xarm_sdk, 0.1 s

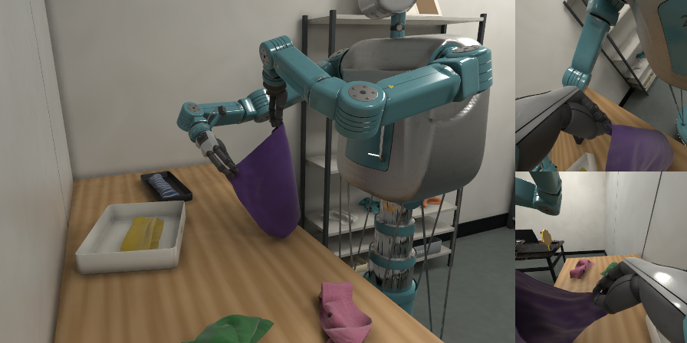R 506 -77 228, -57 35 -74, 46 89 6, 0, tips 16 41 123, 21 56 125, 4 56 125. L 362 -100 344, -1 -4 -100, 32 95 -5, 0, tips 13 -42 124, 21 -48 125, 3 -44 124. Base. Camera 839 913 532, -36 -89 -29, -92 38 -2
right.set_servo_cartesian([506.1, -77.0, 227.9, 175.1, -41.8, 156.0])
right.set_gripper_position(0)
right.move_thumb(15.9, 41.4, 123.1)
right.move_index(21.1, 56.1, 124.8)
right.move_middle(4.0, 55.5, 124.7)
left.set_servo_cartesian([361.7, -100.0, 344.1, -177.3, 0.0, 161.4])
left.set_gripper_position(0)
left.move_thumb(13.3, -42.4, 124.2)
left.move_index(21.2, -48.4, 125.1)
left.move_middle(3.1, -44.1, 124.1)
base.move(0.0, 0.0, 0.0)

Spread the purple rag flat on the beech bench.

right.set_servo_cartesian([513.6, -84.7, 239.0, 173.4, -36.7, 157.6])
right.move_thumb(17.9, 63.4, 113.1)
right.move_index(20.0, 41.9, 118.3)
right.move_middle(4.4, 48.3, 121.5)
left.set_servo_cartesian([358.3, -104.8, 339.1, -177.8, 0.1, 155.9])
left.move_thumb(18.5, -67.6, 112.6)
left.move_index(18.8, -29.4, 116.1)
left.move_middle(4.8, -38.7, 120.4)
